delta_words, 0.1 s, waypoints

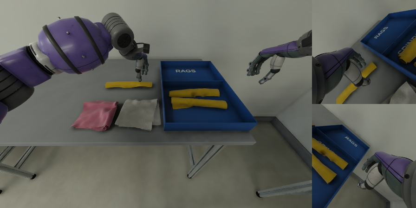R 389 235 376, 0 100 0, -13 0 99, 40, tips 15 19 124, 21 74 125, 4 74 125, -12 74 121. L -63 279 456, 0 100 0, -26 0 -97, 43, tips 14 -18 124, 21 -76 125, 4 -76 125, -12 -77 122. Base. Head 0 46. Camera 1239, 0 72 70, 100 0 0

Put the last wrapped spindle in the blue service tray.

R left 1 tipaway 0 close 1t500500500i500500500m500502500r500500500 L left 47 down 7 away 20 tipaway 1 close 1t500500500i500500500m500500500r500500500 B500500500 E500499
